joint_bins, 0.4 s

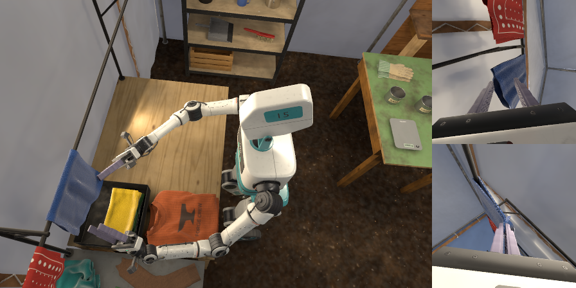R joints 77 4 -69 55 -137 -18 83, 711 148 1240, 53 74 41, 66 -6 -75, 5. L joints 41 25 -7 65 -10 38 -54, 708 332 1201, 65 -29 70, -72 6 69, 58. Torso joints 337. Base. Camera 341 550 2304, -7 -45 -89, -100 4 6

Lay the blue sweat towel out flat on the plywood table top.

126 130 130 134 129 133 125 0 128 128 128 128 128 128 128 117 128 128 128 128
